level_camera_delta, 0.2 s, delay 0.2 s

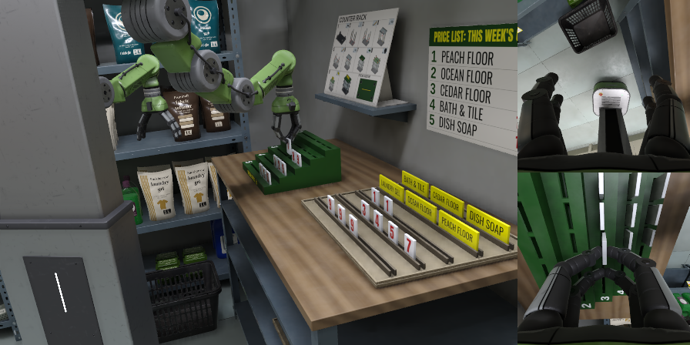R 67 360 1466, -2 100 -1, -96 -2 -26, 1, tips 19 -7 147, 18 10 147, -18 6 146, -18 -5 146. L -410 336 1594, 0 100 0, 98 0 -19, 126, tips 18 74 147, 18 -74 147, -18 -74 147, -18 74 147. Base. Camera 503, -3 31 95, 100 9 0

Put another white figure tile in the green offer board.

R501502500500500500499t500512495i500483492m500487494r500513493 L500500500500500500500 B500500500
